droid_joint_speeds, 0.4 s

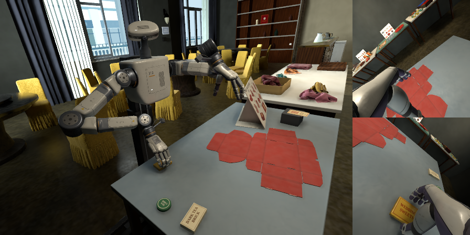R joints 20 68 -57 135 14 -71 78, 392 -260 32, 0 0 -100, 99 -12 0, 63, tips 15 7 125, 21 85 126, 4 85 125, -13 85 122, -27 87 110. L joints 87 6 -63 81 47 -101 60, 624 -37 350, 0 0 -100, -100 0 0, 96, tips 15 12 123, 21 -106 124, 4 -106 125, -13 -107 122, -28 -104 102. Torso joints 693. Base. Camera 981 -750 597, -63 66 -40, 75 66 -8

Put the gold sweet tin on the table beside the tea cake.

[-0.05, -0.05, -0.03, -0.08, -0.08, 0.05, 0.01, 0.61, 0.000, 0.013, 0.000, 0.000, -0.010, 0.000, 0.000, -0.009, -0.001, 0.000, -0.011, 0.000, 0.001, -0.014, -0.001, 0.00, 0.00, 0.00, -0.01, 0.00, 0.00, 0.00, 0.00, 0.000, 0.000, 0.000, 0.000, 0.000, 0.000, 0.000, 0.000, 0.000, 0.000, 0.000, 0.000, 0.000, 0.000, 0.000, 0.000, 0.000, 0.000, 0.000]
